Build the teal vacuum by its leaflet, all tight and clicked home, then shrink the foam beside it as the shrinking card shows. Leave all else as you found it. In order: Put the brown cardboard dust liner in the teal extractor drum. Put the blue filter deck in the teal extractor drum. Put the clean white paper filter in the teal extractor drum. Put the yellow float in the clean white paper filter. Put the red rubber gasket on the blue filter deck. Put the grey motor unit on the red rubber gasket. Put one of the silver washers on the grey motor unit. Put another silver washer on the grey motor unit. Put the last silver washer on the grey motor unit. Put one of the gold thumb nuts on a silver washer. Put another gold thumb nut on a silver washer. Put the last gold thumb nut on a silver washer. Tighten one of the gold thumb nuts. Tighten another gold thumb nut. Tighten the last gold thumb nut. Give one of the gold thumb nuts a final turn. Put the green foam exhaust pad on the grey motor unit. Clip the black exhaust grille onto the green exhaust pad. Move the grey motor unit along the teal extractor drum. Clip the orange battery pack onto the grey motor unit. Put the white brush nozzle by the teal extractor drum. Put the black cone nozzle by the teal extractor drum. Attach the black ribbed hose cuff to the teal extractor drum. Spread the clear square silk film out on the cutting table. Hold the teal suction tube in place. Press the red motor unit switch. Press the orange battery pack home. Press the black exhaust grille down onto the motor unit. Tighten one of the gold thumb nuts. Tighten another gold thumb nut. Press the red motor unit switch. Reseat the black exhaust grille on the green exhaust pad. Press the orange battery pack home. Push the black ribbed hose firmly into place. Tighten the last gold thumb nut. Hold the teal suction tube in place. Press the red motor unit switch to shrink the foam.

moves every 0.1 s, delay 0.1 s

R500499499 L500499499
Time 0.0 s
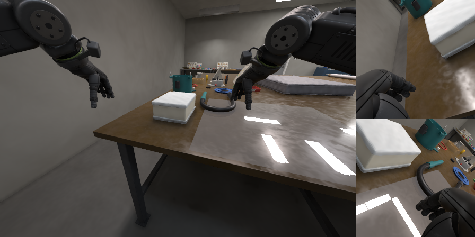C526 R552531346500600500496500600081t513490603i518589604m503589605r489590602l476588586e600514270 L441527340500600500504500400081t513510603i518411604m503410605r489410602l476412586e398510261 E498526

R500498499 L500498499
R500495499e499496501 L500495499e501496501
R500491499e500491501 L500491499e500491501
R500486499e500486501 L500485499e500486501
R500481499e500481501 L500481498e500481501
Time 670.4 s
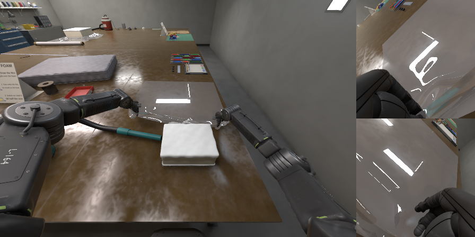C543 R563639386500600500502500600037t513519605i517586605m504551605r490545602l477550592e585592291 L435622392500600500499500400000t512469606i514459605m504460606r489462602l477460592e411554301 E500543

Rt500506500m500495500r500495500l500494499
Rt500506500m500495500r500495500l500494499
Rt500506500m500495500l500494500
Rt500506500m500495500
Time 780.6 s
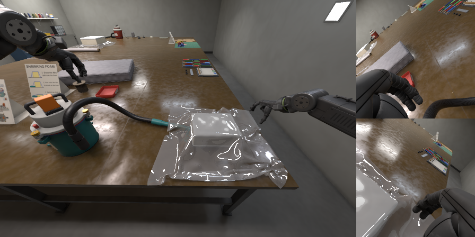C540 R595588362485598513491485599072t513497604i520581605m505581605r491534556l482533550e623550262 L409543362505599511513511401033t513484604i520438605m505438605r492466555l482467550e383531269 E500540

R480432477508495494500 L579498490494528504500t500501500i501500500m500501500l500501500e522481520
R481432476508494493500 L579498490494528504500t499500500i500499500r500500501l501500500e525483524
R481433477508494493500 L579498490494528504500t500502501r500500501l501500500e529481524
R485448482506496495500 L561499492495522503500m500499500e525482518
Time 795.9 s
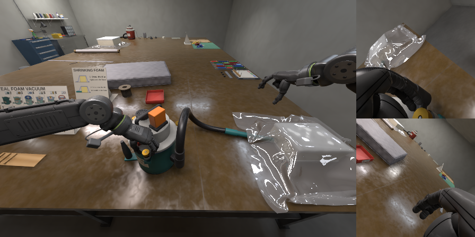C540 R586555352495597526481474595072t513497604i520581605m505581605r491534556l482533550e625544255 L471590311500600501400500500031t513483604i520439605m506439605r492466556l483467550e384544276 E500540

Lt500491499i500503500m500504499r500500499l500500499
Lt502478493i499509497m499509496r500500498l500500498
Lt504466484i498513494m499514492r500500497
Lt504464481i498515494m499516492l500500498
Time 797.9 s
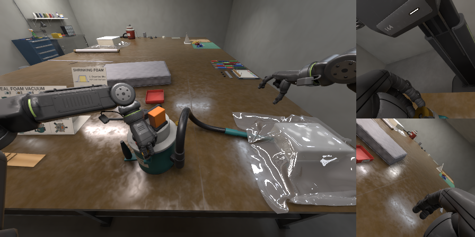C540 R586555351495597526481474595072t513497604i520581605m505581605r491534556l482533550e625544255 L471590310501600500435500576014t522474604i521446605m503449604r492465547l482465543e396541289 E500540

Lt490479492i498510497m501507497
Lt495493498i499504499m500503499r500499500
Lt500501500i501500500m500499500r501501500
Li500499500
Lt499502500i500498500m500498500
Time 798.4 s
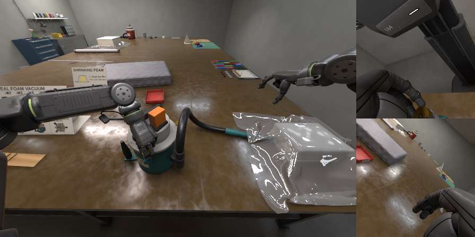C540 R586555351495597526481474595072t513497604i520581605m505581605r491534556l482533550e625544255 L471590310500600500435500576017t523476604i521445605m504448605r492465547l482465543e397541289 E500540

L499500499t499502500i500497500m500497500
Lt497506500i500494500m500493500r500500501l500500501
Lt493507500m501492500l500500502
Lt492505500i499497500r499501505l500502504
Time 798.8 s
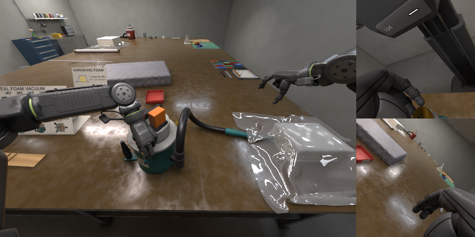C540 R586555351495597525481474595072t513497604i520581605m505581605r491534556l482533550e625544255 L471590310500600500436500577026t522480604i521441605m504442605r492465548l482465543e397541290 E500540

Lt493502500m501498500r499501504l501503504
Ll501502504
Lr500500502l500500503
Ll500500502
Lr500500502
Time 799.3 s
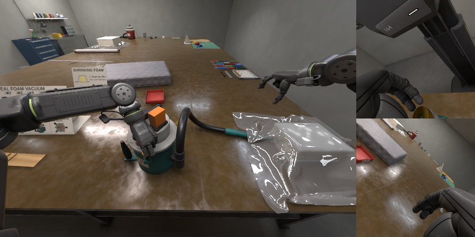C540 R586555351495597525481474595072t513497604i520581605m505581605r491534556l482533550e624544255 L471590310500600500436500577032t513483604i520439605m505439605r492466553l482467549e397541290 E500540

L500499499
L500494499r500500502e503494501
L499488499t499500500e502489499
L499478498e502483497
L499473498e503479496
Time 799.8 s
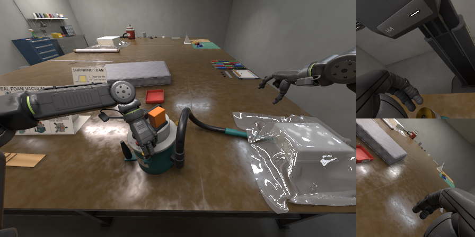C540 R586555351495597525481474595072t513497604i520581605m505581605r491534556l482533550e625544255 L471587310500600500436500577032t513483604i520439605m505439605r492466555l482467550e397539289 E500540

L500478498
L499488499
L499496499
hold
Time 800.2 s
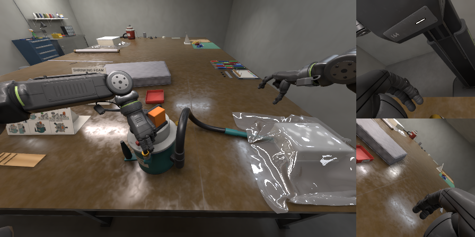C540 R586555351495597526481474595072t513497604i520581605m505581605r491534556l482533550e624544255 L471581310500600500436500577032t513483604i520439605m505439605r492466555l482467550e397534288 E500540

hold
hold
Lt504498501i500496501m501499501
Lt524486499i501483500m501491502r500500504l500500501
Lt541469488i502461492m500471503r499492529l500501511
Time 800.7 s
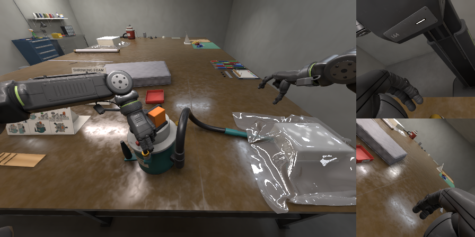C540 R586555351495597525481474595072t513497604i520581605m505581605r491534556l482533550e624544255 L471581310500600500436500577033t515482605i520436606m505438605r492466555l482467550e397534288 E500540

Lt540453473i502454483m499446490r495457545l494482534
Lt518447463i501462480m498445480r494421527l485446532
Lt494456467i500478483r495420498l484434512
Lt490475481i500490491l488447489
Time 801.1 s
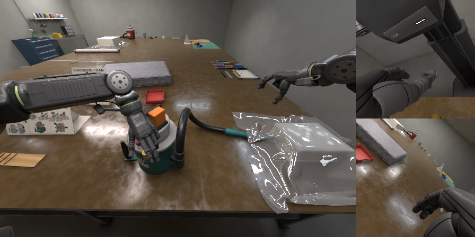C540 R586555351495597525481474595072t513497604i520581605m505581605r491534556l482533550e625544255 L471581310500600500436500577034t560431575i522387589m504381595r487410601l473436589e397534288 E500540

Lt496491492i499499500m500497497r499484488l496480490
Lt499505504i494519516m499518512r500503502l500495496
Lt494519511i491546524m499558516r502537517l502516510
Lt483530511i494567519m501583489r505574503l508547508
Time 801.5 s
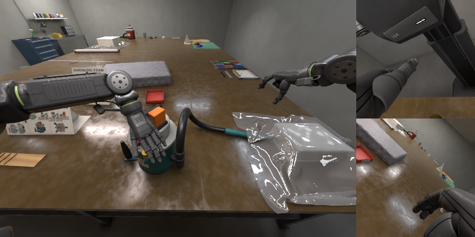C540 R586555351495597525481474595072t513497604i520581605m505581605r491534556l482533550e624544255 L471581310500600500436500577018t551418566i519391593m503384596r485384587l466402577e397534288 E500540

Lt473537501i498558506m502568465r506575471l514563484
Lt474532494i500536498m503533462r504548458l512548466
Lt484519495l509520467
Li501506498m500503493
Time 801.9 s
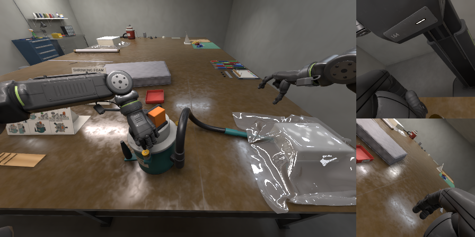C540 R586555351495597525481474595072t513497604i520581605m505581605r491534556l482533550e625544255 L471581310500600500436500577000t524457570i514456606m505463568r491465564l480467560e397534288 E500540

Lt498502499i500502499m500501496r500501495l501500495
L497499501502496495500t499501499i500501500m500500497r500500496
L493497504506488486500t498502498i500501500
L489497506510481478500i500501500
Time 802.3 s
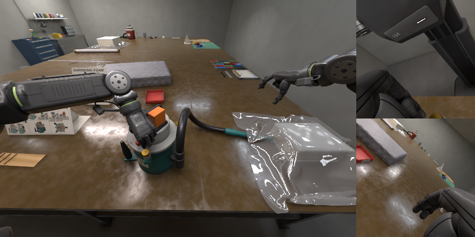C540 R586555351495597525481474595072t513497604i520581605m505581605r491534556l482533550e624544255 L471581311503600501434501575000t519462568i514458605m505464563r492466556l481467550e397534288 E500540

L486496507512478473500
L486497508512477472500
L487498508512476471500e465525451
L490503507511478474500e472524455
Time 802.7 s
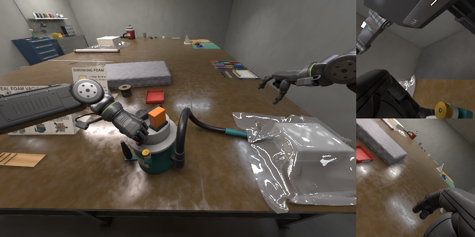C540 R586555351495597526481474595072t513497604i520581605m505581605r491534556l482533550e625544255 L468580314531593519419515557000t518463567i514460605m505463562r492466555l481467550e384542275 E500540

L491510506509483480500
L493519504506489488500
L495526503503495494500
L496526502
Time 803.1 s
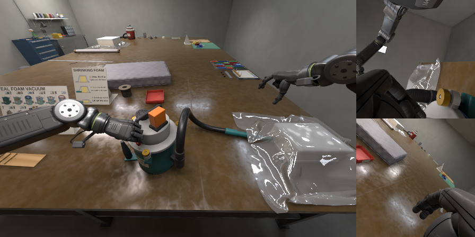C540 R586555352495597526481474595072t513497604i520581605m505581605r491534556l482533550e625544255 L465584317545582535414529543000t518463567i514460605m505463562r492466555l482467550e376550262 E500540

L495521502
L494513503
L492506504
L491502505
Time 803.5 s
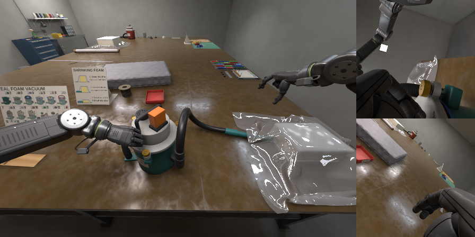C540 R586555352495597525481474595072t513497604i520581605m505581605r491534556l482533550e625544255 L464590318546582535415530543000t518463567i514460605m505463562r492466555l482467550e375553261 E500540

L491500505
L491500506
L491500507
L492500506i500502499
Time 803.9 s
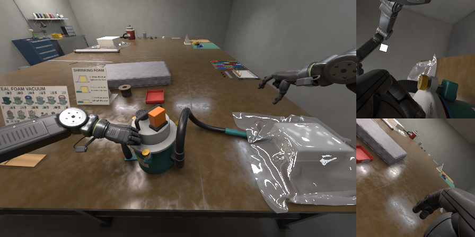C540 R586555352495597526481474595072t513497604i520581605m505581605r491534556l482533550e625544255 L461591321546582535415529543000t518463567i514458605m505463562r492466555l482467550e375553261 E500540

hold
Li500503499
Li500501500
hold
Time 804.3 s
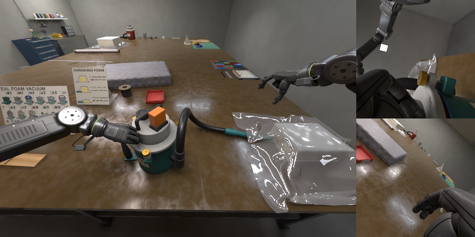C540 R586555352495597526481474595072t513497604i520581605m505581605r491534556l482533550e625544256 L459591322546581536415529543000t518463567i514458605m505463562r491466555l482467550e375553261 E500540

Li501504499l499500500
hold
Li501505498
L505496497r500500501
L509491493l501500500
L510481492i500504498
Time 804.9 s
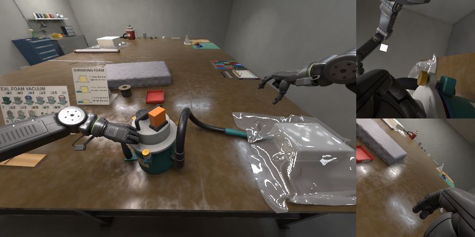C540 R586555352495597526481474595072t513497604i520581605m505581605r491534556l482533550e625544255 L459590322546581536415529543000t518463567i515460604m505463562r491466555l481467550e375553261 E500540

L509471493i500501500
L506464494i500499501e500488499
L505464495r500500499e501487501
L503474497i499497501
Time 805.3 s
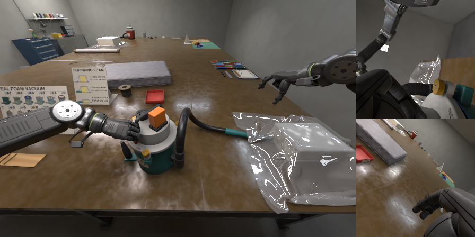C540 R586555352495597525481474595072t513497604i520581605m505581605r491534556l482533550e625544255 L462582319545582535414529543000t518463567i515462604m505463562r491466556l482467550e375551260 E500540

hold
hold
hold
hold
